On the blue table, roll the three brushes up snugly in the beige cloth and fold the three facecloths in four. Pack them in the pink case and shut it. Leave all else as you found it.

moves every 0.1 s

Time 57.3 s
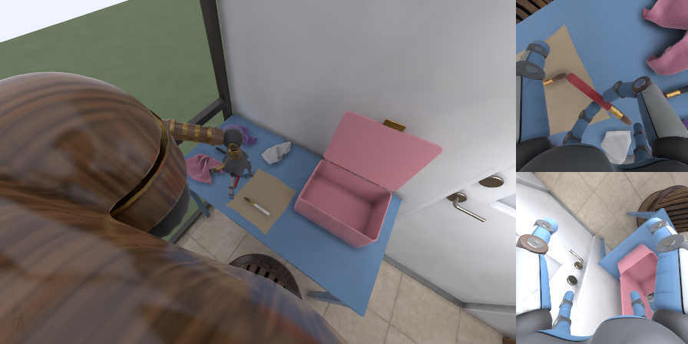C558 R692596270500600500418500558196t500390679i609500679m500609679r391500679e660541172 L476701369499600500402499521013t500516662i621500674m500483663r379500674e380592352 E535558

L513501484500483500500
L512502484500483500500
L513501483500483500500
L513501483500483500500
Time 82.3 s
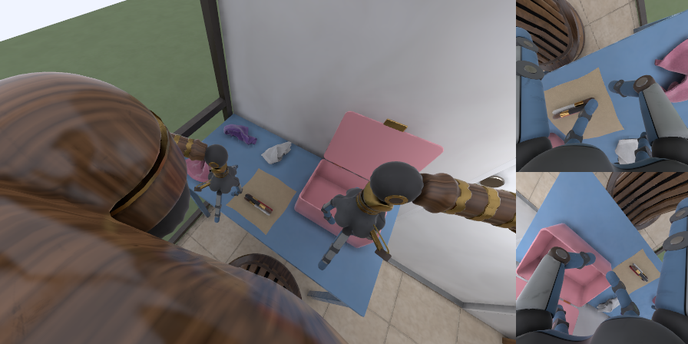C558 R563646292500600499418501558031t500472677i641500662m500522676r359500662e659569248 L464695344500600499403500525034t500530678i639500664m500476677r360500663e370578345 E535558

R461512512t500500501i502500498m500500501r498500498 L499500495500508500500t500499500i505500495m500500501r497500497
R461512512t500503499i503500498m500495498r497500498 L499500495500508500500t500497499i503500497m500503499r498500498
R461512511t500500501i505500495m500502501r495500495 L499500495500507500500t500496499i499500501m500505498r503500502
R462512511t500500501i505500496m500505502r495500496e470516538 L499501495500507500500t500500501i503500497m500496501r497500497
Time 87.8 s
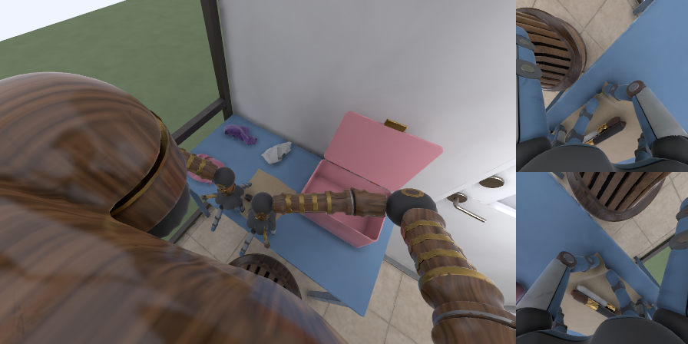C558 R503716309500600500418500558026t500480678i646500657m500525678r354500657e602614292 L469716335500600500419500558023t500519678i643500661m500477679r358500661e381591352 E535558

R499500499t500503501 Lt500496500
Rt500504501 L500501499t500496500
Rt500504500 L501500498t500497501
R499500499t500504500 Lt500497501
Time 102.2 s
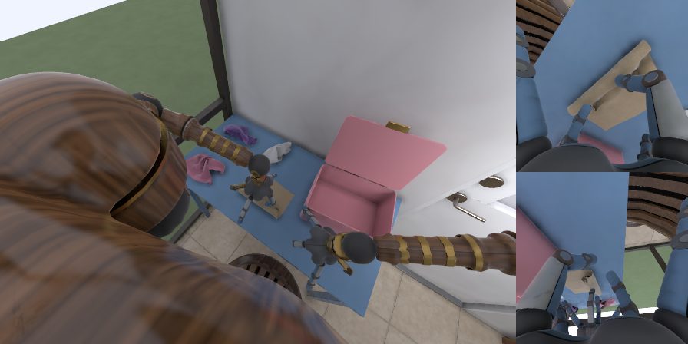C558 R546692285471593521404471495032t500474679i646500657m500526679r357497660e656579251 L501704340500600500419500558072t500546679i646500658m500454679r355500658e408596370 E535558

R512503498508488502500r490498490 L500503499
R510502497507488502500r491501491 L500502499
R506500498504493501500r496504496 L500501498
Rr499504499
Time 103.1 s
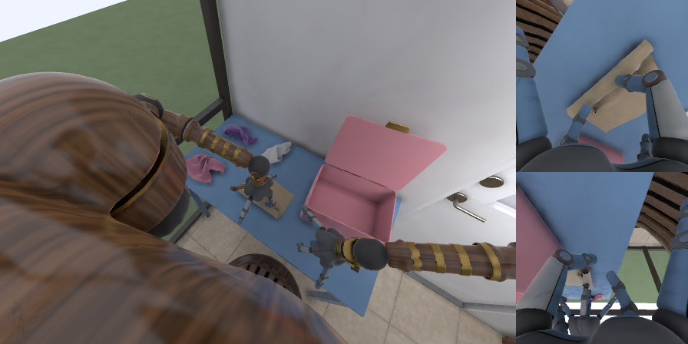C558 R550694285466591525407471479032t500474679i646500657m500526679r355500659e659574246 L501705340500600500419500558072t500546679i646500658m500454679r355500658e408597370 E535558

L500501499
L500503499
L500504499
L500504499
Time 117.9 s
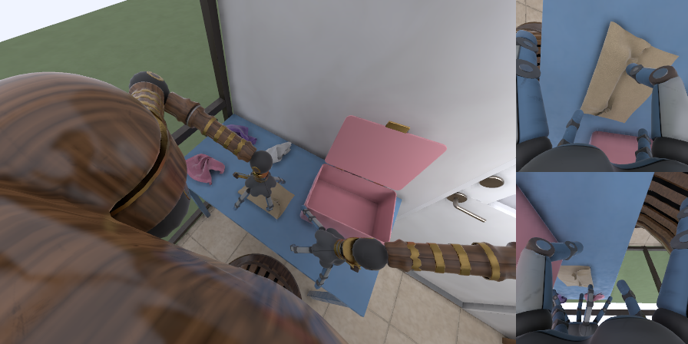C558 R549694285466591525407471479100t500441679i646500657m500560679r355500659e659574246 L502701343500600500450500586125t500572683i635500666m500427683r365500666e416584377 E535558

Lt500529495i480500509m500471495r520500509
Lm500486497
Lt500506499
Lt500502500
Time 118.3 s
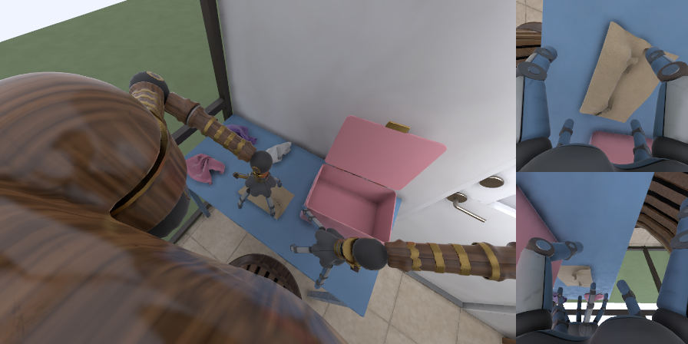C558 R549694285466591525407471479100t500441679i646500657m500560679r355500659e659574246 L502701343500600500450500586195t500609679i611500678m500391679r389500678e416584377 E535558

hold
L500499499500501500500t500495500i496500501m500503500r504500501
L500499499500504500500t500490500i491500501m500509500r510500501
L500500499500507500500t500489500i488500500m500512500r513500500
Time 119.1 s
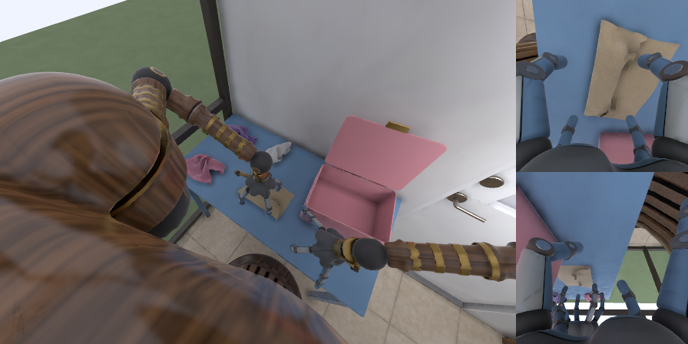C558 R549694285466591525407471479100t500441679i646500657m500560679r355500659e659574246 L503702343500600500462500593166t500594679i592500679m500409679r408500679e418581379 E535558

L499500499500508500500t500494500i488500500m500512500r512500500
L500500499500508500500t500492500i489500500m500512500r512500500
L500501499500508500500t500491500i489500500m500512500r512500500
L500501499500508500500t500491500i490500500m500505500r505500500
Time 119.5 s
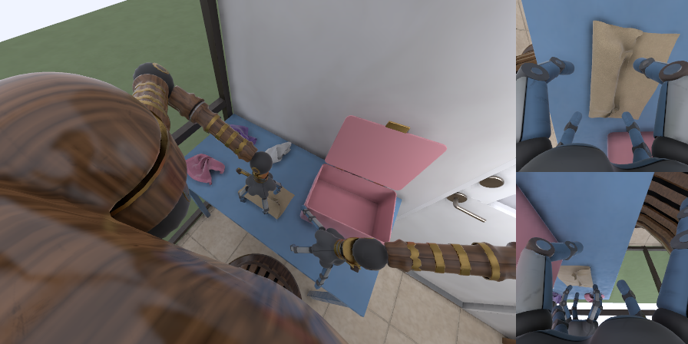C558 R549694285466591525407471479100t500441679i646500657m500560679r355500659e659574246 L502703343500600500476500597140t500584679i577500679m500425679r425500679e421579380 E535558

L500501499500506500500t500491500i495500500m500505500r505500500
L500503499500504500500t500491500i496500500
L500505499t500498500i499500500m500501500r501500500
L500506499500501500500t500497499i490500499m500510499r510500499
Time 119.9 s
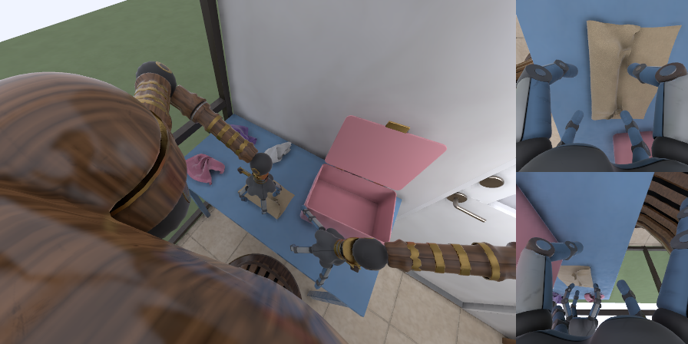C558 R549694285466591525407471479100t500441679i646500657m500560679r355500659e659574246 L502705343500600500482500598126t500574679i571500679m500429679r429500679e422579381 E535558

L500506499t500499500i499500500m500501500r501500500
L500506498t500498500i498500500m500503500r503500500
L500507498t500497500i504500500m500497500r497500500
L499506499t500497500r498500500
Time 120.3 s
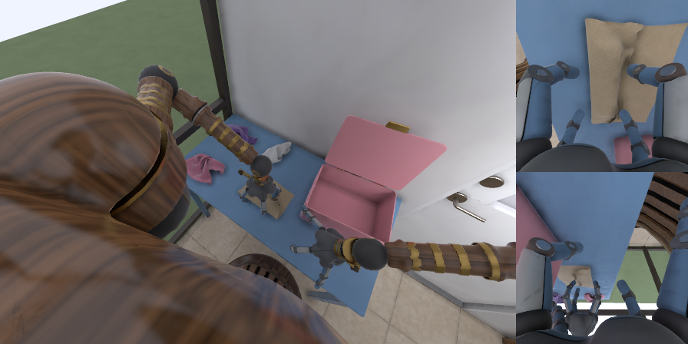C558 R549694285466591525407471479100t500441679i646500657m500560679r355500659e659574246 L503708343500600500483500599121t500573679i567500679m500432679r433500679e423582380 E535558

L499503499
hold
hold
hold
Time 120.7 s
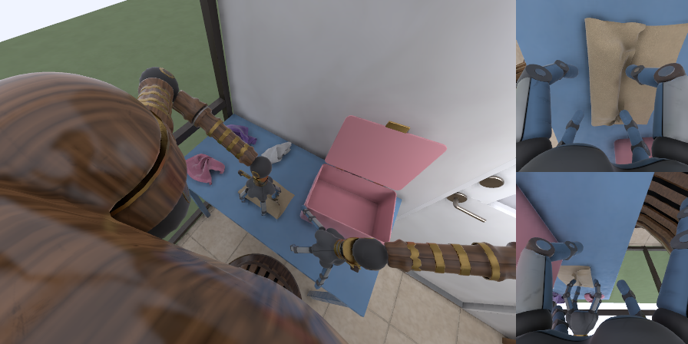C558 R549694285466591525407471479100t500441679i646500657m500560679r355500659e659574246 L502710343500600500483500598120t500570679i570500679m500431679r431500679e423582380 E535558

L500499500498500502500
L500499500494500504500
L501500500493500505500
L501500499493500505500
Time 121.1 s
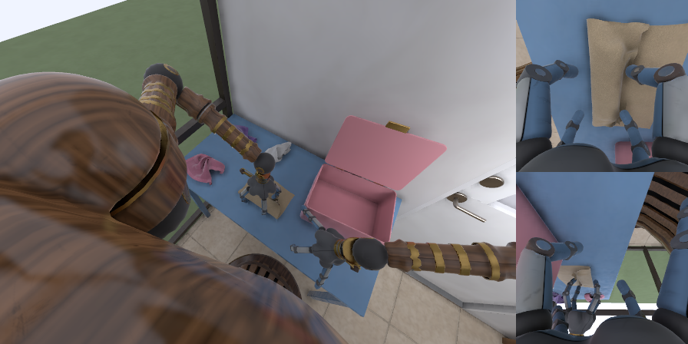C558 R549694285466591525407471479100t500441679i646500657m500560679r355500659e659574246 L502710343494599492482507598120t500570679i570500679m500431679r431500679e427580382 E535558

L500499498494500504500
L499498497495500503500e511498503
L498499496
L497499495
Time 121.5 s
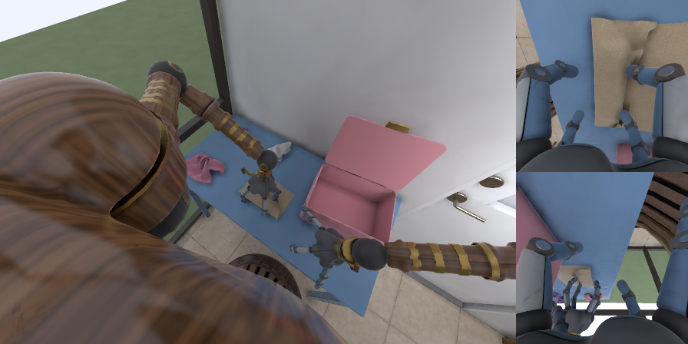C558 R549694285466591525407471479100t500441679i646500657m500560679r355500659e659574246 L501711341490599486482512598120t500570679i570500679m500431679r431500679e430579383 E535558

L497498495
L497498495
L496498495
L496499494
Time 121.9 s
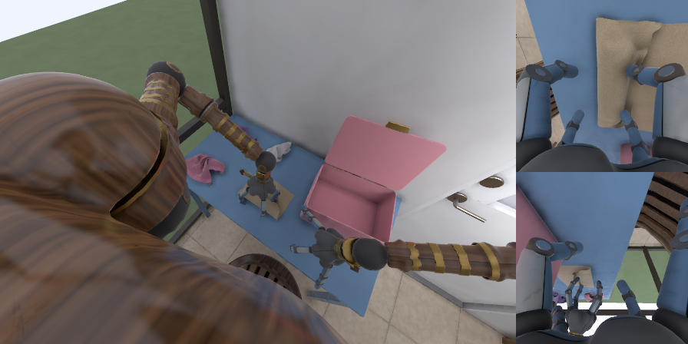C558 R549694285466591525407471479100t500441679i646500657m500560679r355500659e659574246 L500710340491599486482512598120t500570679i570500679m500431679r431500679e429579383 E535558

L497499494
L497498494
L497498495
L496499495
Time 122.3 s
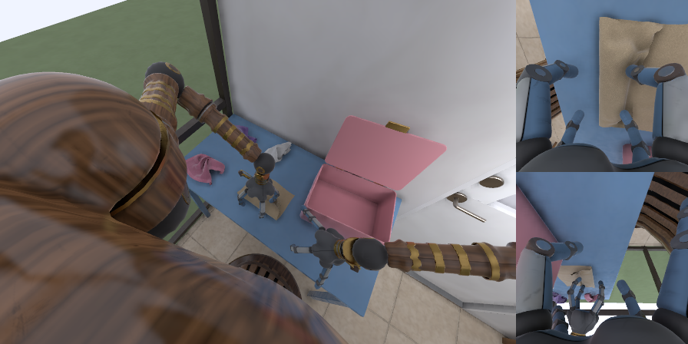C558 R549694285466591525407471479100t500441679i646500657m500560679r355500659e659574246 L499710338491599486482512598120t500570679i570500679m500431679r430500679e428580382 E535558

L496499494
L496499494
L497499494
L497500494
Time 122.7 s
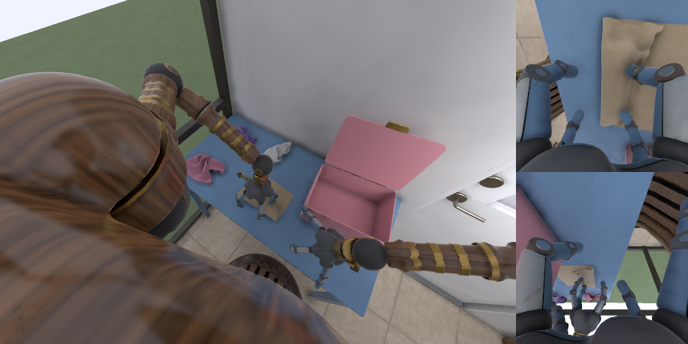C558 R549694285466591525407471479100t500441679i646500657m500560679r355500659e659574246 L497710336491599486482512598120t500570679i570500679m500431679r431500679e427580382 E535558

L497500494
L497500494
L497500494r499499501
L496500494t500499500r499499501
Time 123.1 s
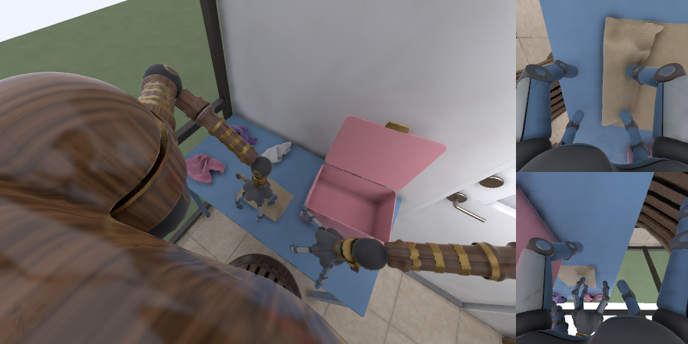C558 R549694285466591525407471479100t500441679i646500657m500560679r355500659e659574246 L496710334491599487482511598120t500570679i570500679m500431679r430500679e426581382 E535558

hold
hold
hold
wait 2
L498500496
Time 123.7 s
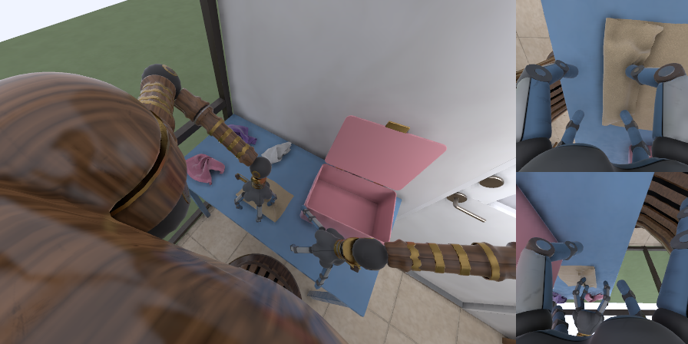C558 R549694285466591525407471479100t500441679i646500657m500560679r355500659e659574246 L496710333491599487482512598120t500570679i570500679m500431679r430500679e425581381 E535558

L496500494
L496500494
L496500494
L496500494r501498500
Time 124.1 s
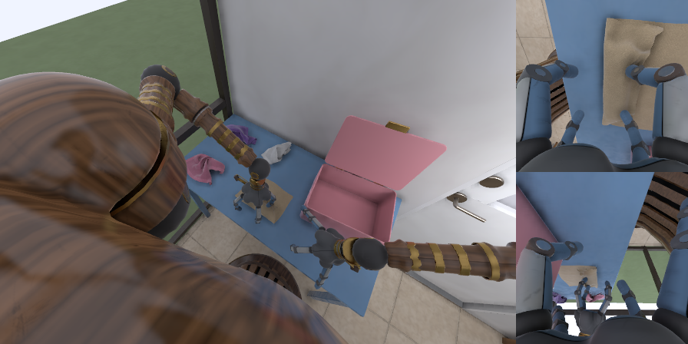C558 R549694285466591525407471479100t500441679i646500657m500560679r355500659e659574246 L495710332491599486482512598120t500570679i570500679m500431679r429500679e424581381 E535558

L496500494
L496500494
L496500494
L496500494
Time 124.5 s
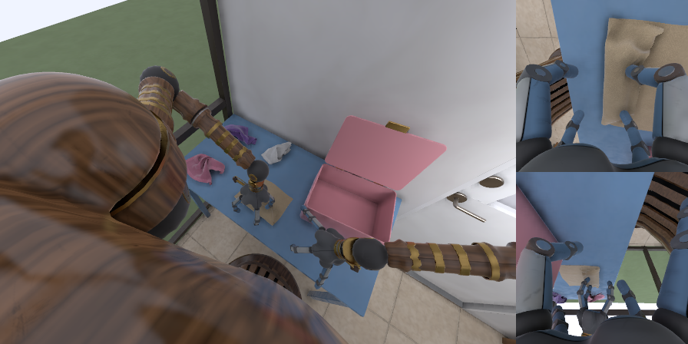C558 R549694285466591525407471479100t500441679i646500657m500560679r355500659e659574246 L493710330491599487482512598119t500570679i570500679m500431679r430499679e423582381 E535558

L496500494
L496499494r501500499
L496499494
L496499495r501501500
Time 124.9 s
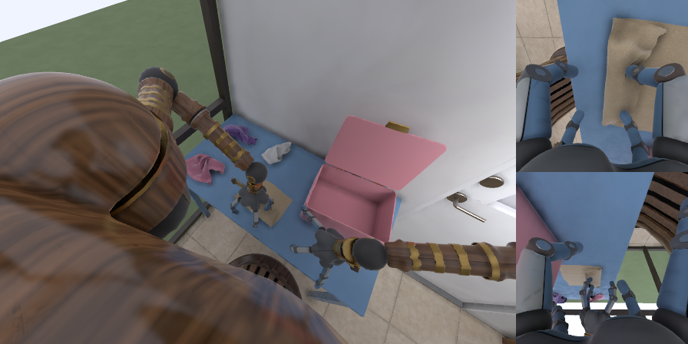C558 R549694285466591525407471479100t500441679i646500657m500560679r355500659e659574246 L492710327491599486482512598119t500570679i570500679m500431679r430499678e423582380 E535558

L497499495
hold
L499499498
hold
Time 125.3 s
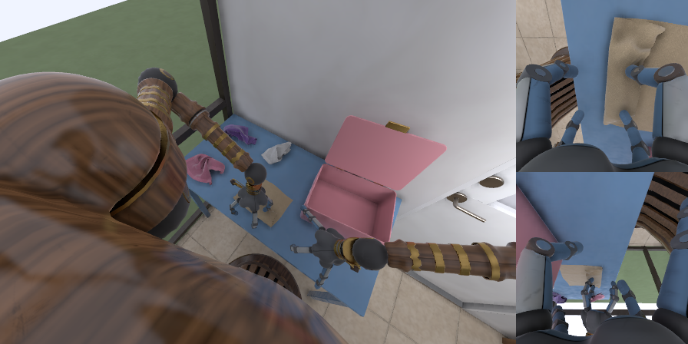C558 R549694285466591525407471479100t500441679i646500657m500560679r355500659e659574246 L491710326491599486482512598119t500570679i570500679m500431679r431499679e422583380 E535558

hold
hold
hold
L500495499501500500500r499501500
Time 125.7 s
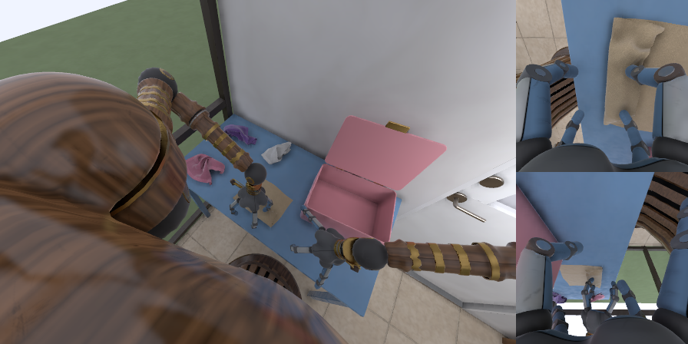C558 R549694285466591525407471479100t500441679i646500657m500560679r355500659e659574246 L491710326491599486482512598119t500569679i570500679m500431679r431499679e422583380 E535558

L500490499502500499500t500501500r498501501
L500486502503500498500
L501485508503500498500
L503484515503500498500r501500499
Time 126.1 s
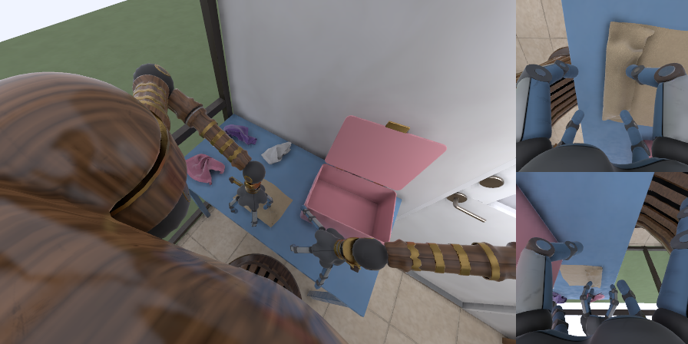C558 R549694285466591525407471479100t500441679i646500657m500560679r355500659e659574246 L491705328493599490483509598120t500570679i570500679m500431679r429500679e420579380 E535558

L505483523504500497500
L506482526505500497500
L505482526505500497500
L505482525504500497500
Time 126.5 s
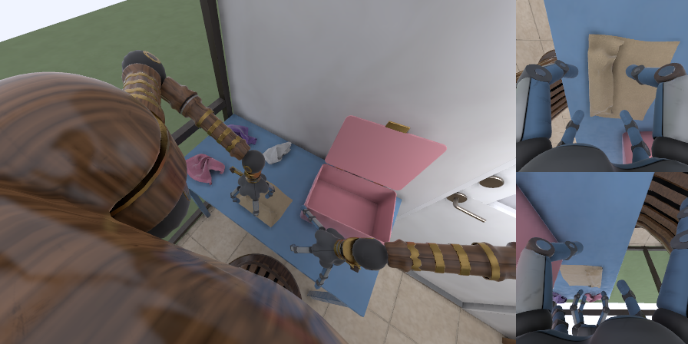C558 R549694285466591525407471479100t500441679i646500657m500560679r355500659e659574246 L494698340497600496483503598120t500570679i570500679m500431679r431500678e417570380 E535558

L504483523504500497500
L503489515503500498500t500499500
hold
L500498499
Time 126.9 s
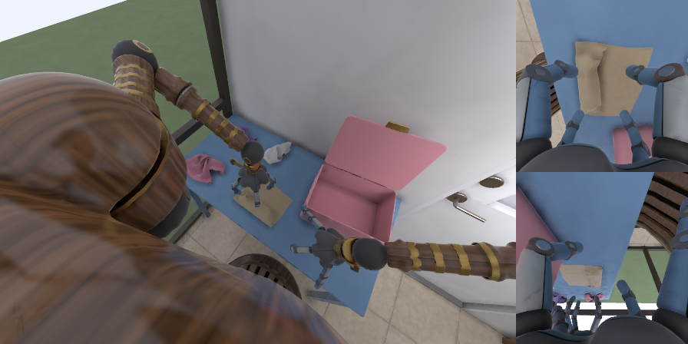C558 R549694285466591525407471479100t500441679i646500657m500560679r355500659e659574246 L495694347500600500483500599119t500570679i570500679m500431679r431500678e415564380 E535558

hold
Rt500499500r498500498
Rt500492502i495500504m500507502r503500502
Rt500480504i483500512m500523504r514500510
Rt500462502i472500518m500533502r523500515
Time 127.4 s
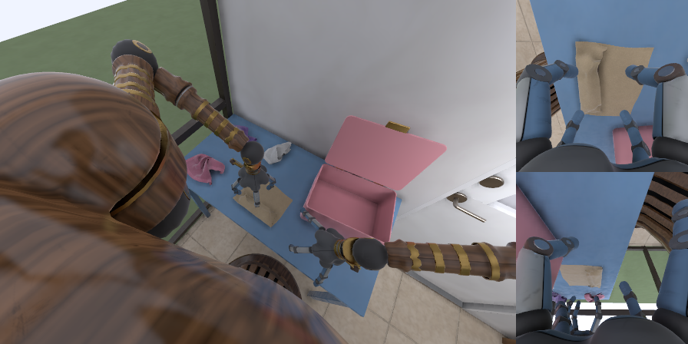C558 R549694285466591525407471479131t500425682i635500665m500575682r368500669e659574246 L495693347500600500483500599119t500570679i570500679m500431679r431500678e415564380 E535558

Rt500463499i471500517m500540498r525500513
Rt500474496i480500510m500528496r516500506
Rt500488497
Rt500494498r502500499
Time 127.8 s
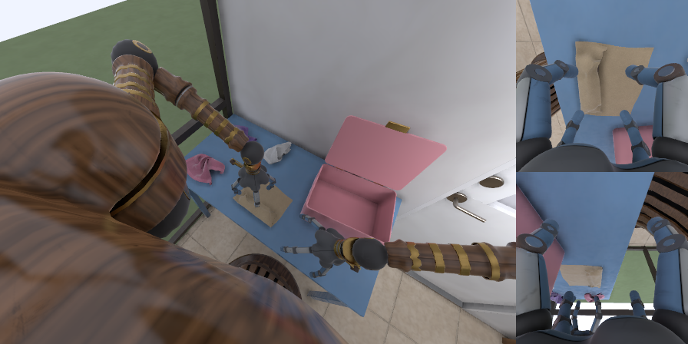C558 R549694285466591525407471479196t500391679i611500679m500608679r390500679e659574246 L495693347500600500483500599119t500570679i570500679m500431679r431500678e415564380 E535558

Rr501500500
Rt500499500
R499499499500501500500t500506500i496500500m500497500r503500500 L500498500t500497500i497500500m500503500r503500500
R496498501497505500500t500512500i491500500m500492500r509500500 L497498505t500492500i492500500m500508500r508500500
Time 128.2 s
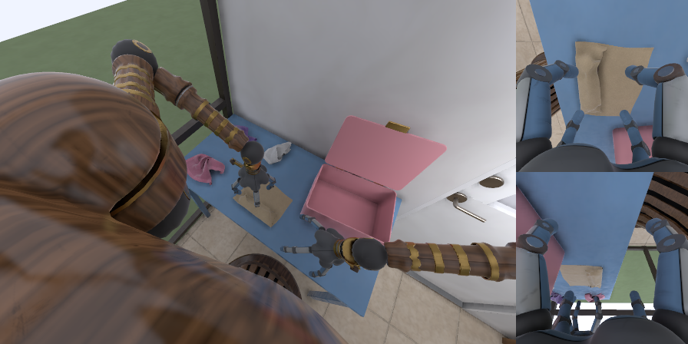C558 R549694285466591524406470481194t500394679i607500679m500607679r393500679e659575246 L495693347500600500483500599116t500568679i568500679m500432679r432500678e415564380 E535558

R492498504495510499500t500512500i488500500m500488500r512500500 L494499510t500488500i488500500m500512500r512500500
R490498505495512498500t500509500i488500500m500489500r511500500 L492499513t500488500i488500500m500512500r512500500
R490498504495511498500t500506500i488500500m500489500r511500500 L492499513t500488500i488500500m500512500r511500500
R491499504494511499500t500505500i488500500m500489500r511500500 L492498513t500488500i488500500m500512500r511500500
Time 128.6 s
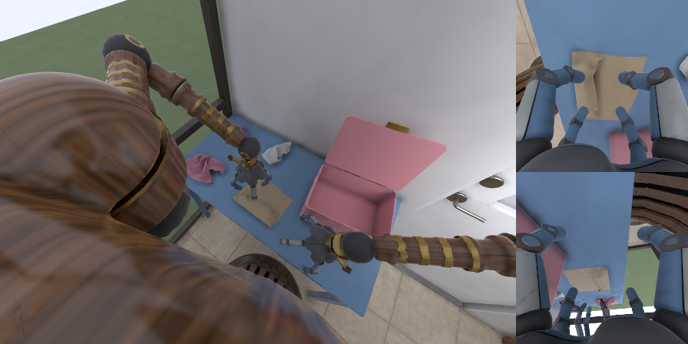C558 R545694288472594522404471500166t500406679i591500679m500592679r408500679e656581250 L492694353500600500483500599085t500552679i554500679m500447679r446500678e412561379 E535558

R491499505494512499500t500505500i488500500m500489500r511500500 L492498512t500488500i488500500m500512500r511500500
R490498504494512499500t500506500i488500500m500489500r511500500 L493498512t500488500i488500500m500512500r511500500
R490498504495512499500t500508500i488500500m500489500r512500500 L493498513t500488500i488500500m500512500r511500500
R491498505495511498500t500508500i488500500m500489500r512500500 L492498513t500488500i488500500m500512500r511500500e489505495
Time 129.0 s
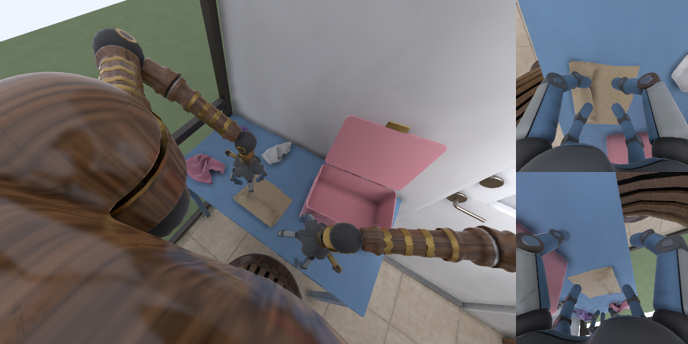C558 R542694290476595518405473518147t500413679i578500679m500580679r420500679e652588254 L489694358500600500483500599059t500538679i541500679m500460679r458500679e409557377 E535558

R491499504494511498500t500509500i488500500m500488500r512500500 L492498512t500488500i488500500m500512500r511500500e484511492
R490499504494512499500t500509500i488500500m500488500r512500500 L492498512i488500500m500512500r512500500e488507494
R490498505495512499500t500509500i488500500m500488500r512500500 L493499512t500495500i494500500m500505500r512500500
R490498507496512498500t500509500i488500500m500488500r512500500 L497499511t500497500i494500500m500506500r505500500
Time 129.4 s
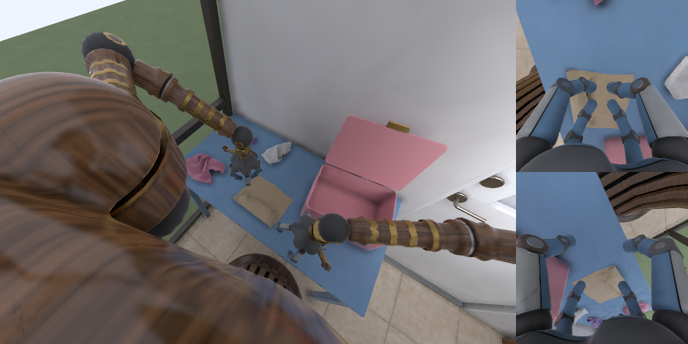C558 R537693293482598513410478539118t500426679i562500679m500563679r437500679e648594260 L485693365500600500483500599034t500526679i527500679m500473679r473500679e404558374 E535558

R488500510496512498500t500511500i488500500m500488500r512500500e483514517 L500500509t500499499i498500499m500502499
R486500513496512498500t500512500i488500500m500488500r512500500 L503500508t500496498i493500497m500507497r504500497
R484500514497512498500t500512500i488500500m500487500r513500500 L505501507t500499500i498500500m500502500r502500500
R485500515498512498500t500512500i488500500m500487500r513500500 L506502506t500498500i497500499m500503499r503500499
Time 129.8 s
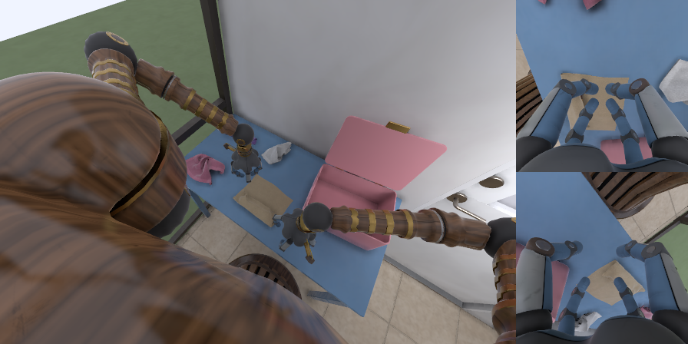C558 R531694299487599510419484556087t500442679i547500679m500548679r452500679e640601267 L487695369500600500483500599026t500523678i523500678m500477678r476500678e405558375 E535558

R485500515497513498500t500512500i488500500m500487500r513500500 L506501506t500496498i494500497m500506497r507500497
R485500515497513498500t500512500i487500500m500487500r513500500 L506501506t500501501i501500501m500499501r500500501
R485500515498512498500t500512500i487500500m500487500r513500500 L506501506t500502501
R485500515498512498500t500512500i487500500m500487500r513500500 L506501506
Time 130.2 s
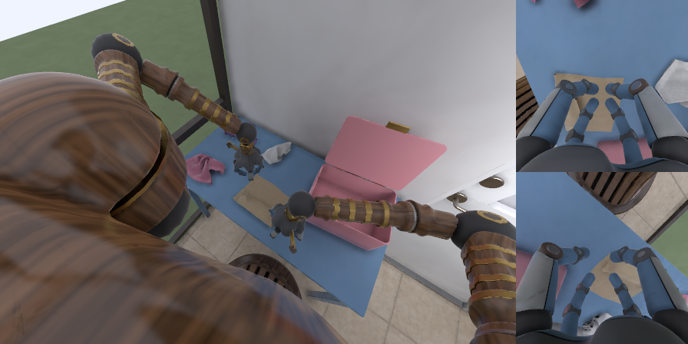C558 R525695306492599507431490572056t500458679i532500679m500533680r468500680e631607274 L489696372500600500483500599026t500523679i523500679m500477679r477500679e408559376 E535558

R485500515497513497500t500512499i494500499m500493499r507500499 L506501507
R485500515497513497500t500513500i494500499m500493499r506500499e476510517 L506501507
R485500515498512498500t500512500e478508515 L505501506
R485500515498512498500t500501499i495500498m500495498r505500498e478509513 L505501506
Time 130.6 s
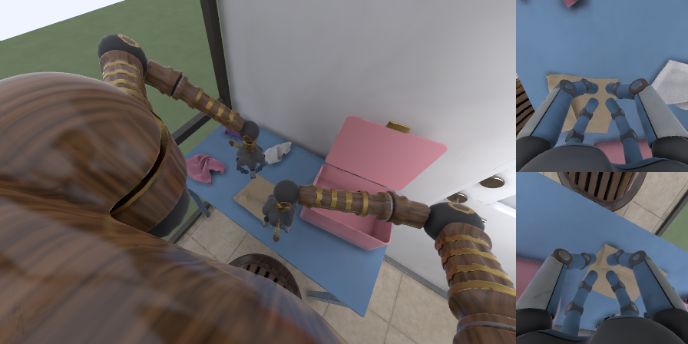C558 R518695313497600503446496584032t500473679i525500679m500524679r475500679e621612281 L492697376500600500483500599027t500523679i523500679m500477679r477500679e410560377 E535558

R487500515498512498500t500506496i487500494m500487494r514500494e478509511 L506501506
R492501516498511498500t500501500i499500500m500499500r501500500e483507508 L506501505
R499502518499510499500t500507498i495500497m500494497r505500497e490504504 L505501504
R508502519500509500500t500511495i488500493m500488493r511500493e498502500 L505501501
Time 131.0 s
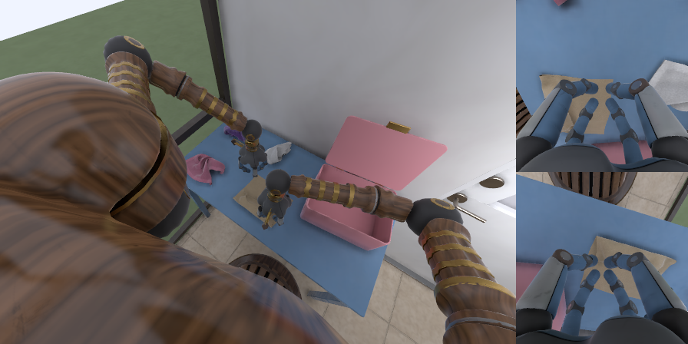C558 R516697321500600500461500592020t500478676i517500675m500517675r483500675e613614285 L494699378500600500483500599027t500523679i523500679m500477679r477500679e413562378 E535558

R515502519500507500500t500513493i483500490m500483490r517500490 L505500499
R517502520501506500500t500507497i490500495m500490495r510500495 L505500499
R517503521501507500500t500490506i513501507m500513507r487501507 L505500500
R516503520500507500500t500491505i510501506m500510506r490502506 L505501500
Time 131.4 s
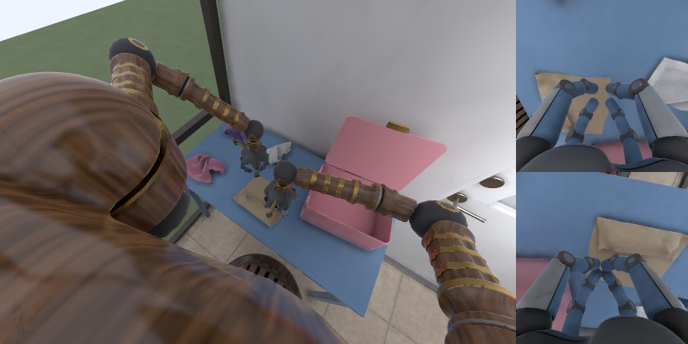C558 R523699330500600500471500596017t500480676i516500675m500516675r484499675e615614283 L496700379500600500483500599027t500523679i523500679m500477679r477500679e414563379 E535558

R516503520500507500500t500493505i512501506m500511506r489501506e503499498 L505500500
R517503520501507500500i506500503e503498499 L505500499
R517503519501506500500t500500501 L505501499
R515505516501505500500 L504503499
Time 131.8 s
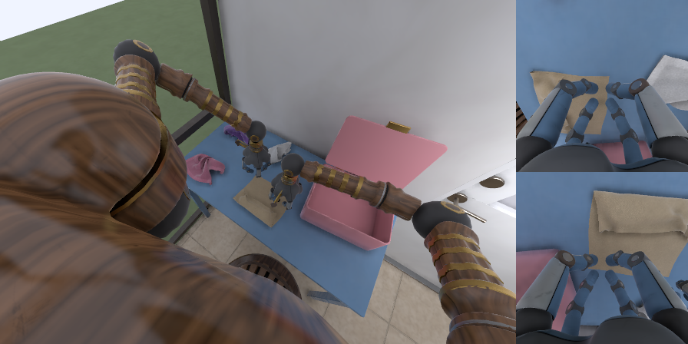C558 R531701339500600500481500598028t500476679i523500679m500523679r477500679e616614282 L498701379500600500483500599027t500523679i523500679m500477679r477500679e416565380 E535558

R512507511501504500500r499500500 L503505499
R510510506 L502509498
R508512503 L502512498
R507512501 L502513497
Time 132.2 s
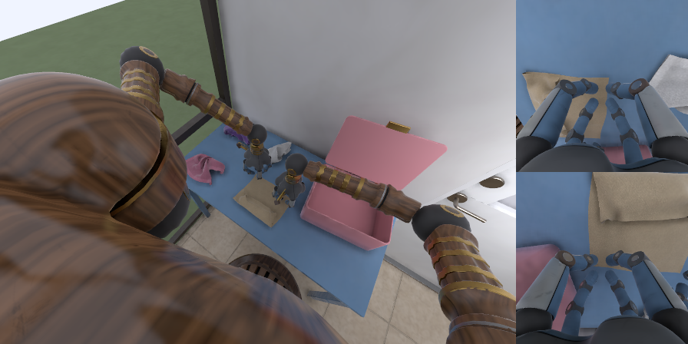C558 R535706343500600500483500599028t500476679i524500679m500523679r476500679e617616281 L499706379500600500483500599027t500523679i523500679m500477679r477500679e418568380 E535558

R508512501 L502512498e500524497
R509513501 L502512498e495529494
R507512501 L501511497e498525495
R504506500 L500506498
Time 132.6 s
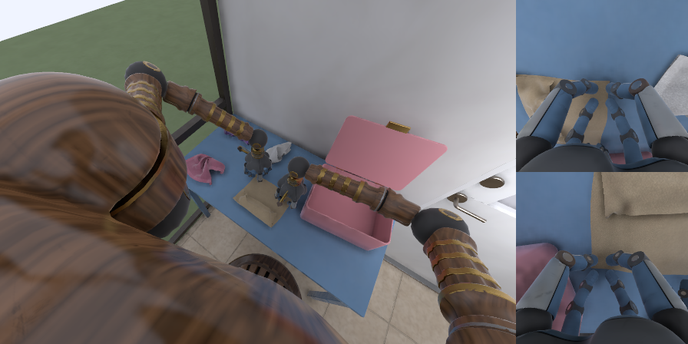C558 R538712344500600500483500599028t500476679i524500679m500523679r476500679e617618279 L500712378500600500483500599027t500523679i523500679m500477679r477500679e416577378 E535558

R502500499
hold
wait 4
R500498498
hold
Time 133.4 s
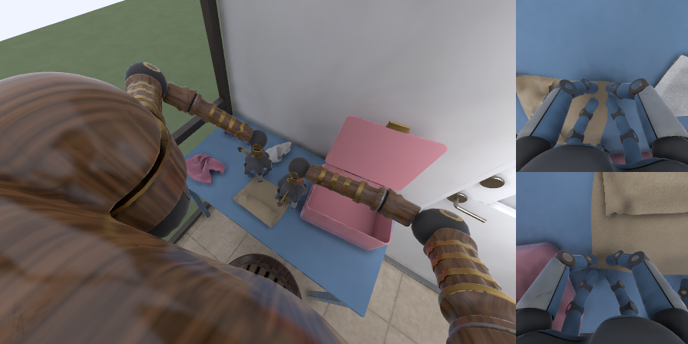C558 R538712344500600500483500599028t500476679i524500679m500523679r476500679e617618279 L500712378500600500483500599027t500523679i523500679m500477679r477500679e416578378 E535558

hold
R498499498t500498500i503500500m500503500r497500500 L500499497t500503500i503500500m500497500r497500500
R497500498t500492500i508500500m500509500r492500500 L500500495t500508500i508500500m500492500r492500500
R497501498 L500500494i508500500
R497500498e496500504 L500500494
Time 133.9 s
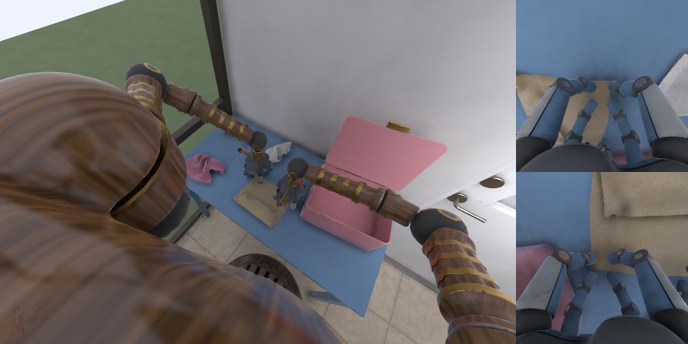C558 R537713343500600500483500599041t500470679i529500679m500529679r471500679e616618279 L500713377500600500483500599040t500530679i529500679m500471679r471500679e416579378 E535558

R496500497 L500500494
R497501497499500500500 L500501494
R498502498 L500502496
R500502499 L501502498
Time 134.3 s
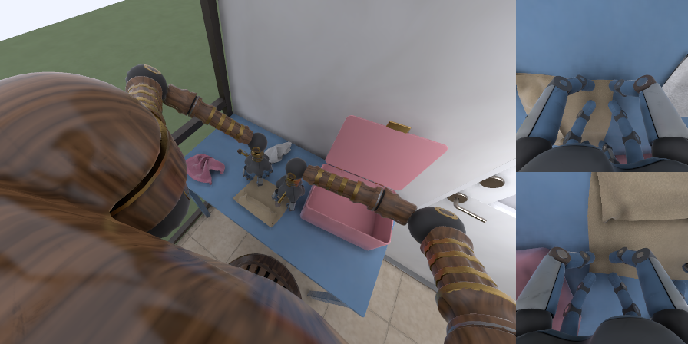C558 R536714343500600499483501599044t500468679i531500679m500532679r469500679e615618280 L500714375500600500483500599043t500531679i532500679m500469679r469500679e416580378 E535558

R500503499 L501502499
R500503498 L500503499
R500503498 L500503499
R500503499 L500502499501500500500
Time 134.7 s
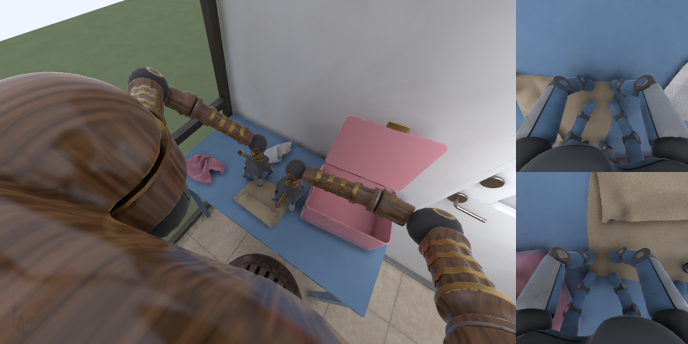C558 R536716343500600499483501599044t500468679i531500679m500532679r469500679e615619280 L500716375500600500483500599043t500531679i532500679m500469679r469500679e416581377 E535558

L500501499
Lr499500500
Lm500499500
L500500499
Rm501501500r499500500
Lm499498501
